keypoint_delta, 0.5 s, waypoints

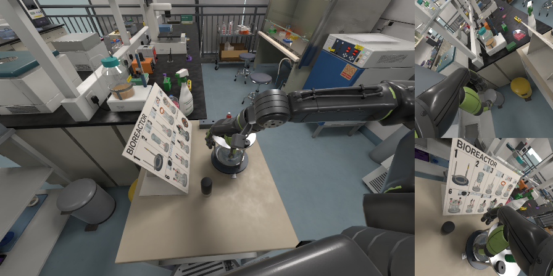R 45 381 314, 1 100 0, -79 1 61, 58, tips 15 11 124, 24 83 125, 6 83 125, -10 40 66, -21 39 59. L -476 157 209, -1 100 0, 25 0 -97, 32, tips 15 -23 124, 21 -71 125, 4 -70 125, -12 -71 121, -27 -72 109. Base. Head -15 46. Camera 582, 0 72 69, 100 0 0

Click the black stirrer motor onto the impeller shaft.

R458579445496501503501500495t500500500i500501500r500500500l500500500 L500500499502500497500499505t501500500l500500500 B500500501 E501500
